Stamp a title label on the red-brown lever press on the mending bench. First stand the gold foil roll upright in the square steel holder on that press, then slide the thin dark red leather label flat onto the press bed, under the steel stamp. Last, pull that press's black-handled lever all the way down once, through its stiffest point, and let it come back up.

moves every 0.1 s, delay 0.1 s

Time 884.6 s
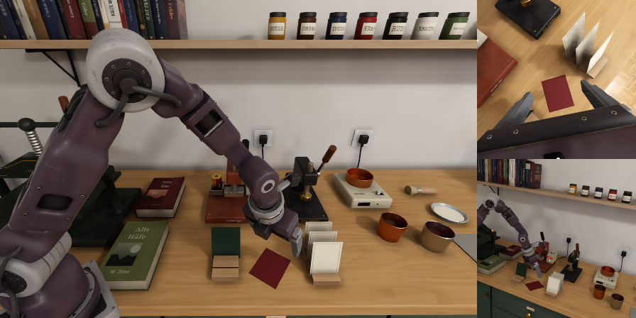C528 R524617347523592531580500440100e469508311

R484538496504496497500
R489531499502498498500
R495517500
R498507500
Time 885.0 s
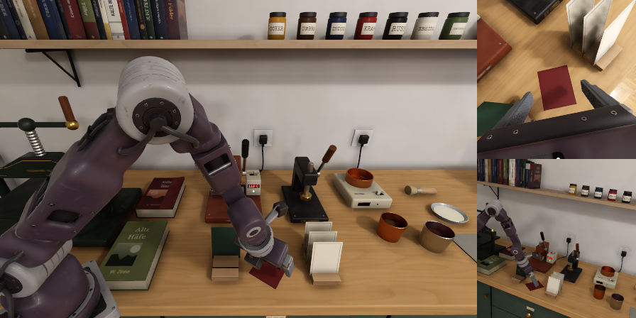C528 R520631345525589537583500444100e477515306

hold
hold
hold
R500507500500500500496
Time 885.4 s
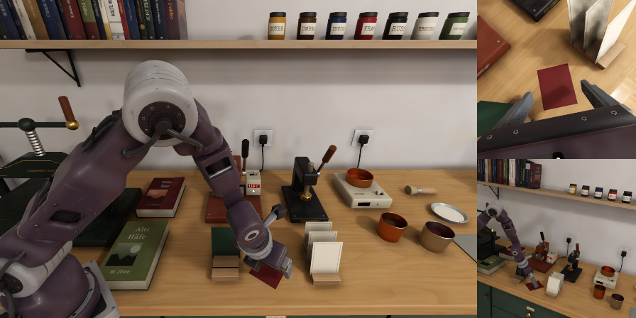C528 R520632345526589537583500444100e478516307

R499515500
R499516499
R499512499
R499509500
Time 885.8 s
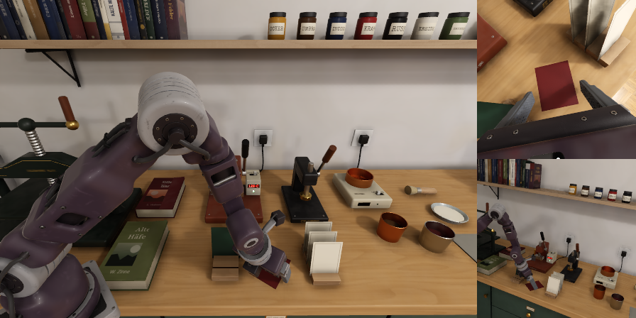C528 R519637345526589537583500444096e481519308

R499507500
R500504500
R500502500500500501500
hold
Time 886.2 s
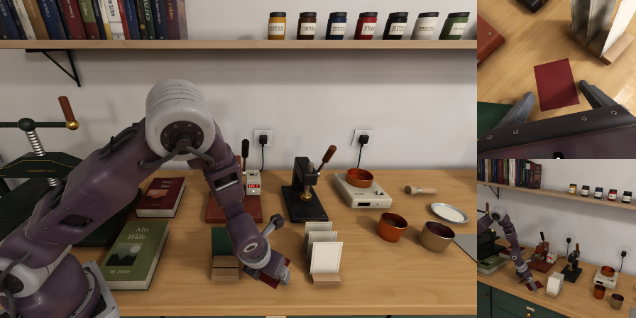C528 R519639345525589538583500444096e482521308

hold
R500501500500500500477
hold
hold
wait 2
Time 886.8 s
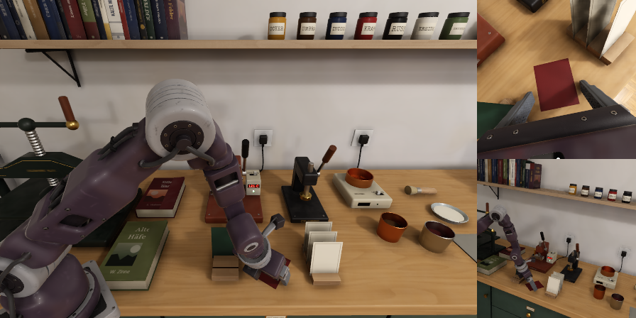C528 R519639345525589537583500444096e482521308

hold
hold
R500501500500500500492
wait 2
R501488498500499500500
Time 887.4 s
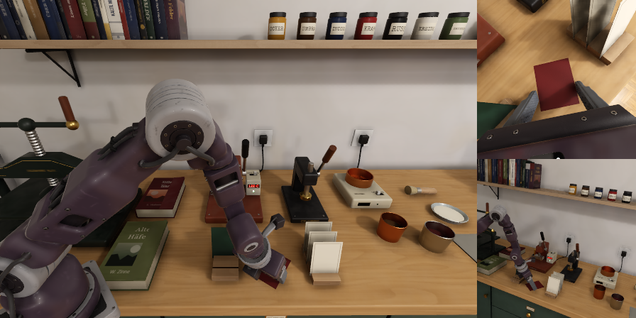C528 R519639345525589537583500444079e482521308

R502475494500498500500
R504462487500495500500
R505458482500491500500
R504452489500487500500
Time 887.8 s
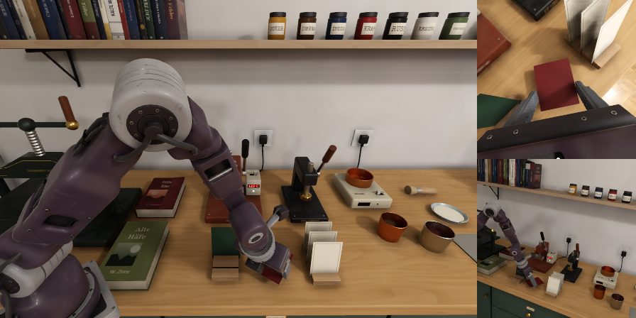C528 R520628341523589538585500448079e478516303

R500450504500486500500e477483480
R495455525500487500500e480483509
R490464541501489500500e485485527
R487474552501490500500e491490531
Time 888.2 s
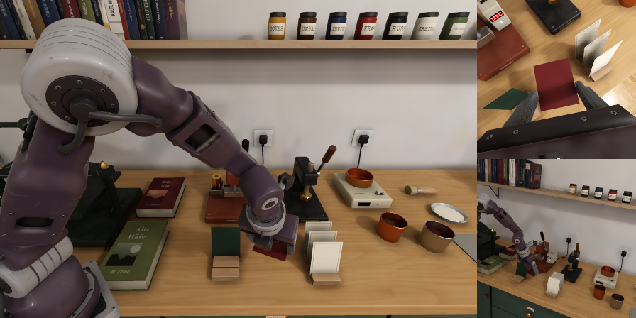C528 R519610345517590541593499464079e468508295

R486483556502490500500e497496529
R483497556501489500500e504503527
R478510551501489500500e509507526
R472526540500488500500e513511524
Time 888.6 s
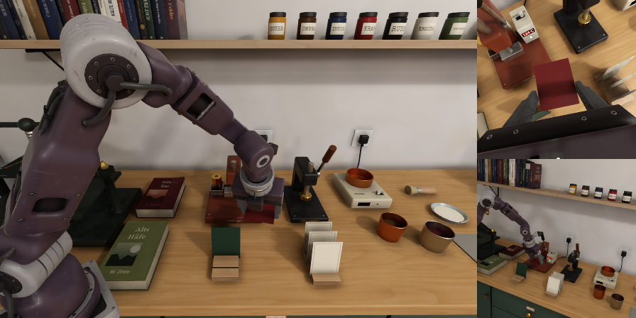C528 R513605367510589544597500477079e466506308

R468536529500487500500e515514522
R466538527501486500500e515516522
R468533527501488500500
R477528524501492500500
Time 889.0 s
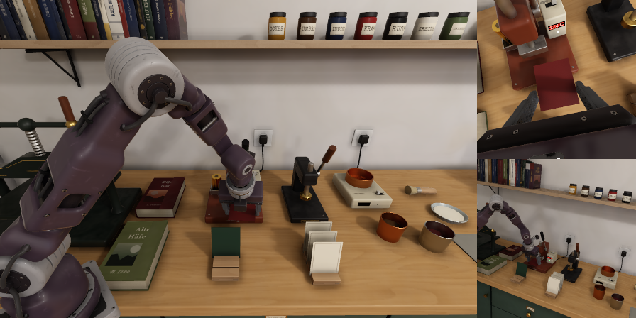C528 R500619380502589545600500495079e471511317

R487524519500496500500
R495515511500498501500
hold
hold
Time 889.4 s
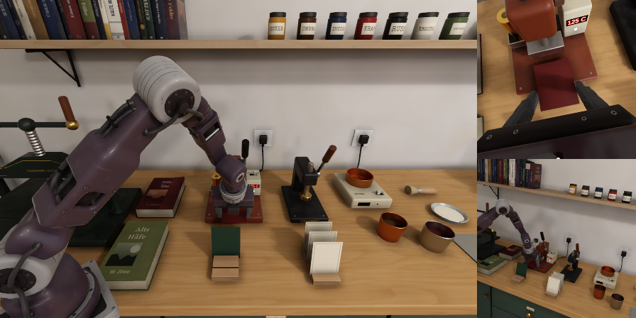C528 R495627386499589545600500501079e475517326

hold
R500504509
R500508517500501499500
R500509521
R500506520
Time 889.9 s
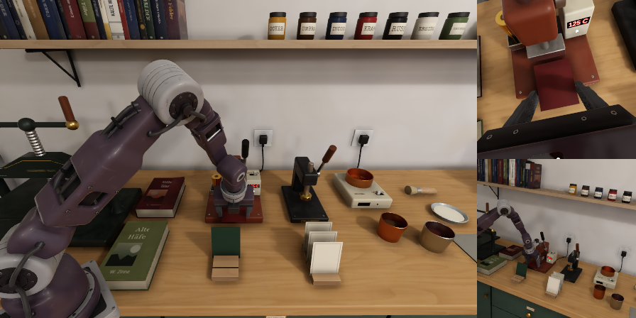C528 R495628390499589545600500501079e475518329

R500504520
R500503518
R500503515
R500503511
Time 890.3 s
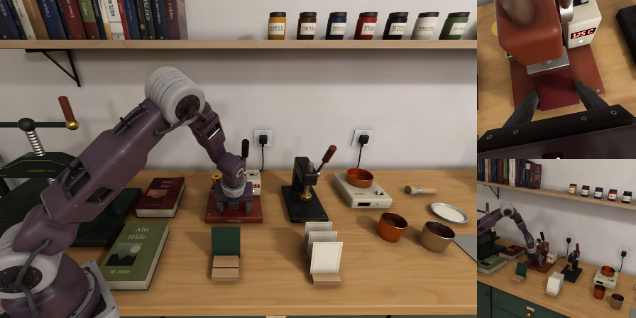C528 R495630398500589545600500500079e474521336

R500502506
hold
hold
R500500500500500500513
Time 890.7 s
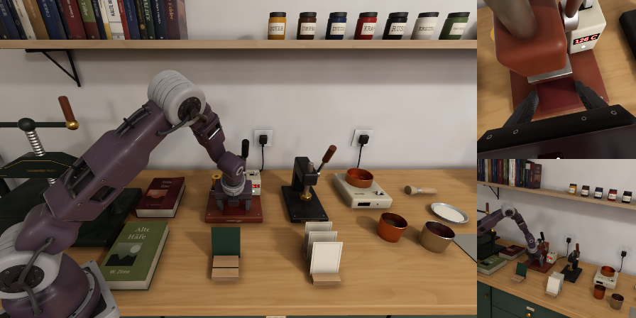C528 R495631400500589545600500500079e474522339

hold
hold
hold
hold
hold
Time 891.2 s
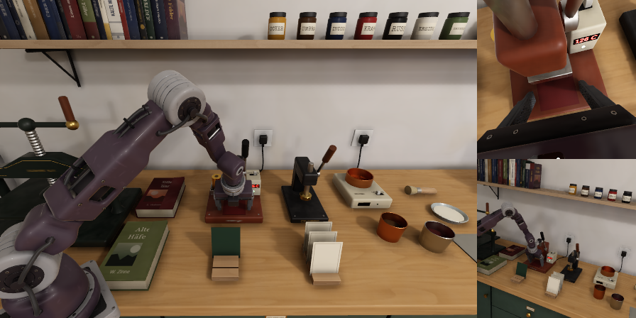C528 R495631401500589545600500500092e474522338

hold
hold
R501489493
R502477485499499500500
R504466477497499500500
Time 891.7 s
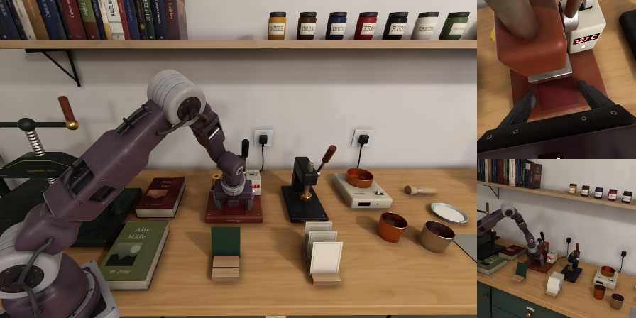C528 R495630400500589545600500500092e474521337

R506461473494499500468
R508457470492499500500
R508456470491499500500
R508454473490499500500
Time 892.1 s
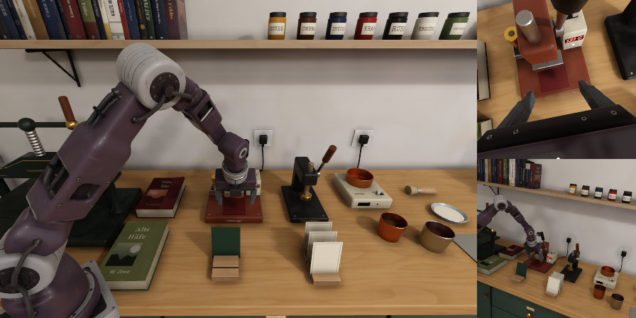C528 R498615389500592539600499502089e468511328

R508453478489500501500
R510451484488501501500
R511450491488501500500
R510453506488500500500
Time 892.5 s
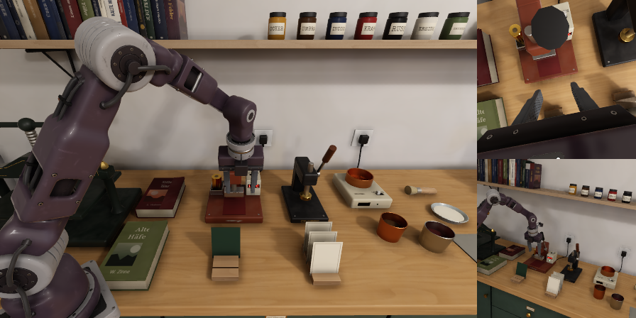C528 R501596380500597526600500502060e460505323

R507459520489500500500
R504474531492500500500
R501487536495501500486
R500497534497500500500
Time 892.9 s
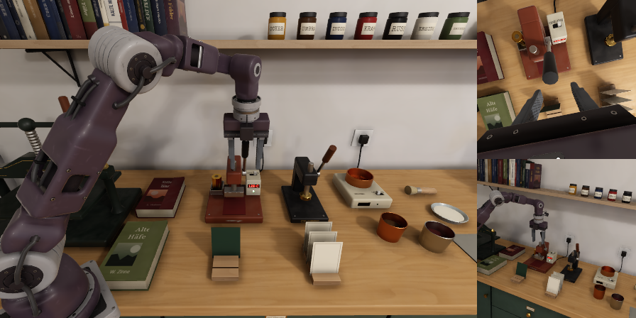C528 R504580386500599512600500501060e461508332

R500501528
R500502517
R500501507
hold
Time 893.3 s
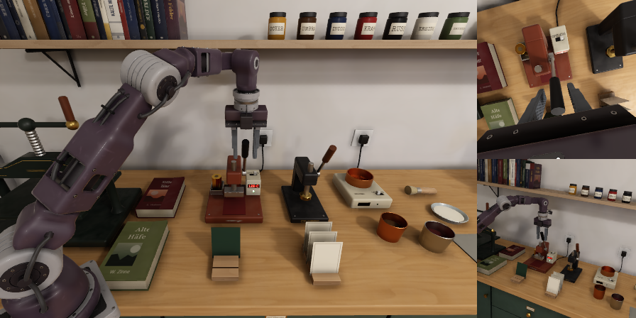C528 R504579397500600509600500501046e464516343

R500500501500500500460
R500500500500500500460
R500500500500500500475
hold
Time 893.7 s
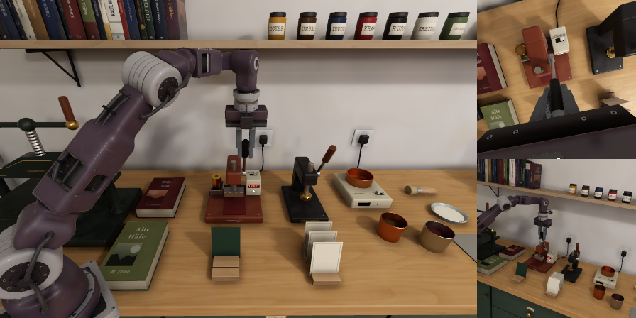C528 R504579397500600509600500501022e464516343

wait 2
R500508491505500500500
R500516482510500500500
R500526475512501501500
R500530475511501501500
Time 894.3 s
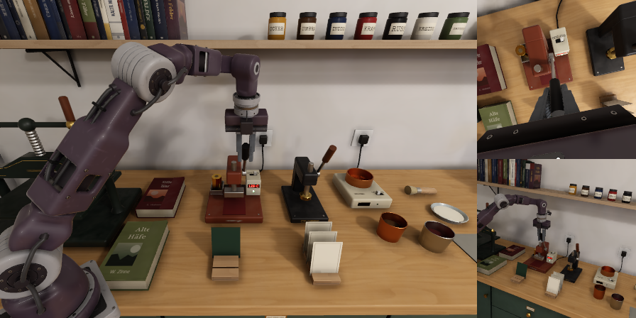C528 R509578396500598517600499503022e468507337

R500534477511500500500
R500536480511500500500
R500536485511500500500
R500535489510500500500
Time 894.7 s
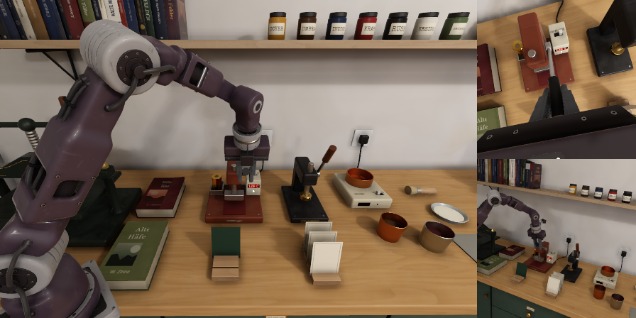C528 R504594385500593536600500501022e463506322

R500528494507500500500
R499521497504501501500
R499518498503500501500
R499516499502500500500
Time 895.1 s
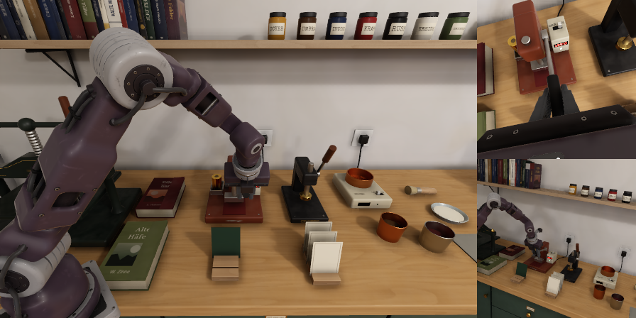C528 R504606382500588548600500501022e469509316

R500511500501500500500
hold
hold
R499494500497500500500
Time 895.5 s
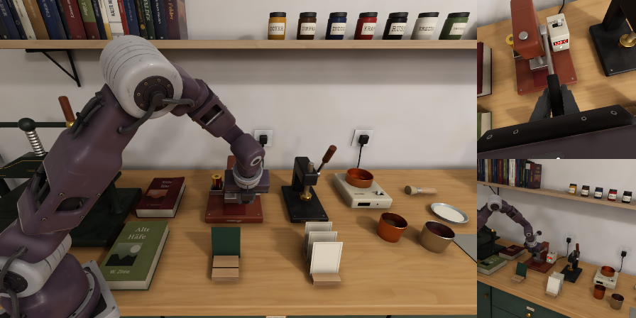C528 R509605384499586551600500502022e477507316

R499482501494500500500
R500470504491500500500
R500466507489500500500
R500464512488500499500
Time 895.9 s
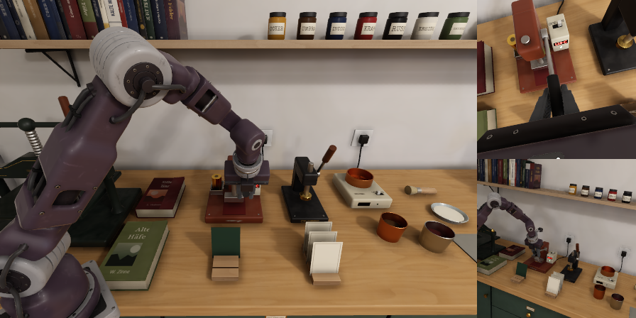C528 R504603382499590543600500501022e467508318

R500465515488500500500
R500467519489500500500
R500470521489500500500
R500475521491500500500
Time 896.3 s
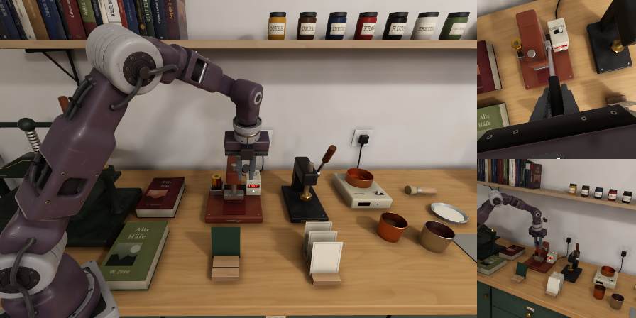C528 R504589387500597525600500500022e462507328

R500481518492500500500
R500485516494500499500
R500487514495500500500
R500491509
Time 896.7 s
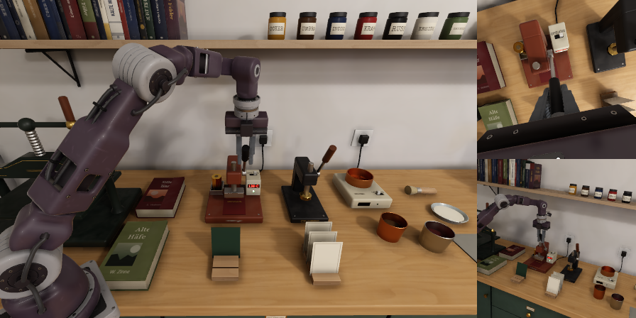C528 R504582394500599511600500500022e463514340

R500495504
hold
hold
R500500500500500500500
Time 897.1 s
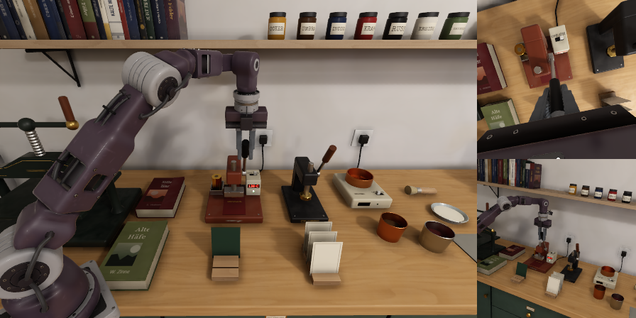C528 R504580397500600508600500500022e464516343

hold
hold
hold
R500500500500500500526
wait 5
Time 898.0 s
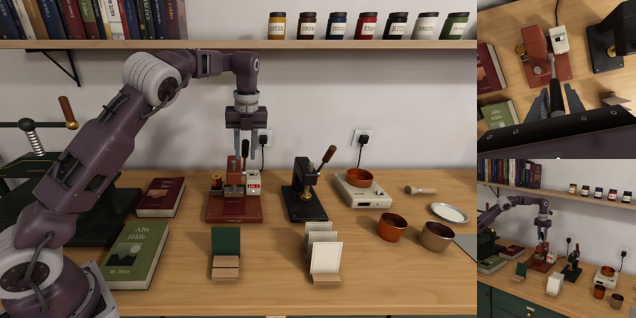C528 R504580397500600508600500500045e464516343

R500500499500500500540
R500495492501500500540
R500488482502500500540
R500482471503500500522
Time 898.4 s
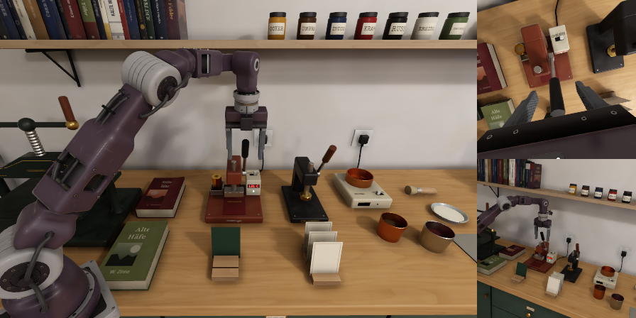C528 R504579396500600509600500500088e463515342

R500479463503500500500
R500478459503500500500
R500478459502500500500
R500482465502500500500
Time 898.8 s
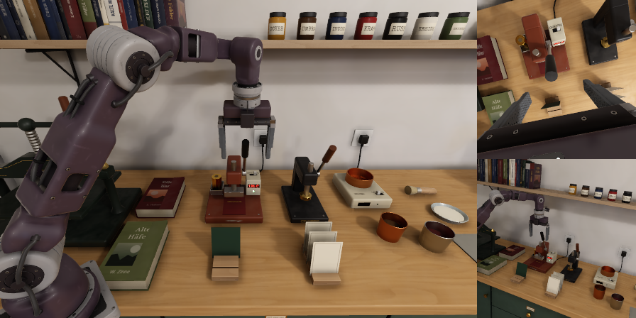C528 R504571382500599514600500500110e459506330

R500487474
R500493485
R500497494
hold
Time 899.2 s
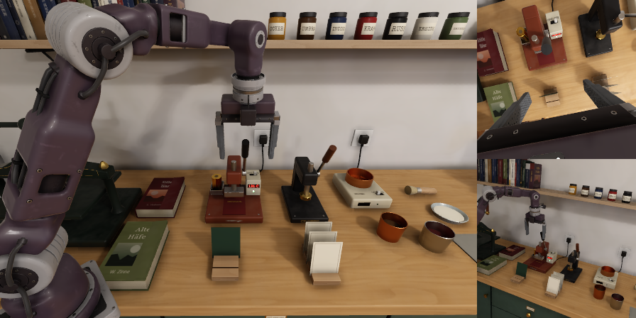C528 R504566371500599516600500500110e455501322

hold
hold
hold
hold
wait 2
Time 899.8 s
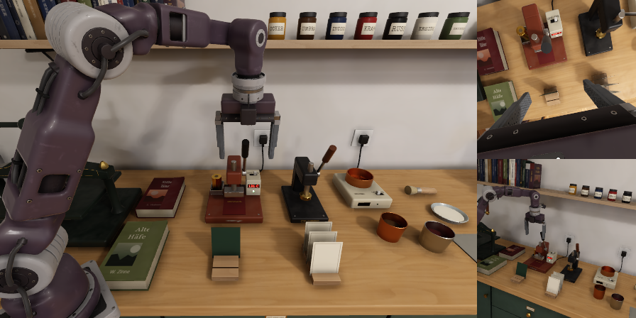C528 R504566371500599516600500500110e455502322

hold
hold
hold
hold
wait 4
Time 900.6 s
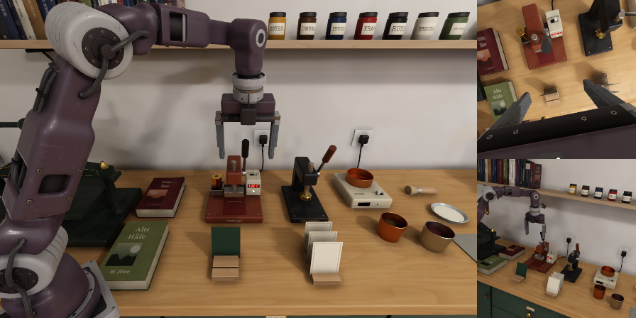C528 R504566371500599516600500500110e455502322

done
